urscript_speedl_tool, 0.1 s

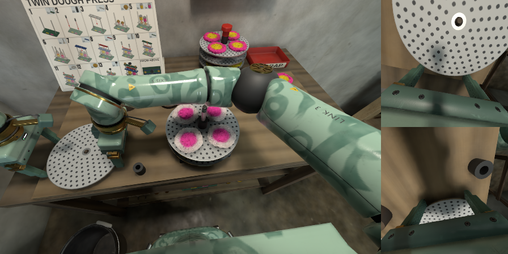R -202 400 195, -19 98 -3, 13 0 -99, 92. L -403 402 168, 0 100 0, 14 0 -99, 93. Base. Head -7 56. Camera 429, 0 83 56, 100 0 0

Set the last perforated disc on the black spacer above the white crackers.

speedl(in_tool([-0.014, -0.001, 0.005, 0.00, 0.00, 0.00]), a=5) # right
rq_move(41) # right
speedl(in_tool([0.015, 0.003, 0.004, 0.00, 0.00, 0.00]), a=5) # left
rq_move(39) # left
set_base([0.000, 0.000, 0.00])
set_head([0.00, 0.00])
